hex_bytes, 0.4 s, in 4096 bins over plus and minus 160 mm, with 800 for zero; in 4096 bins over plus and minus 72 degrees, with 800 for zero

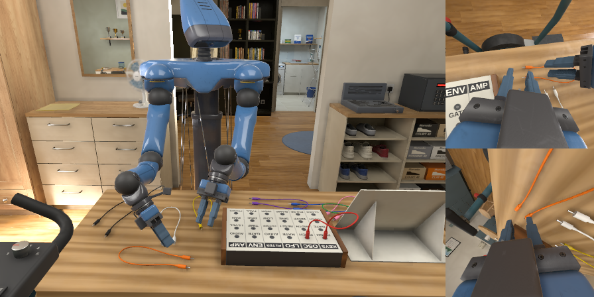R -170 593 750, 56 78 -28, -37 54 76, 28. L -52 526 764, -28 74 -62, -93 -5 37, 28. Base. Camera 1469, 0 35 94, 100 -1 0

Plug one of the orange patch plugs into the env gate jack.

7B089D7F47D96EBBA0B28800800800800800800B42800800800
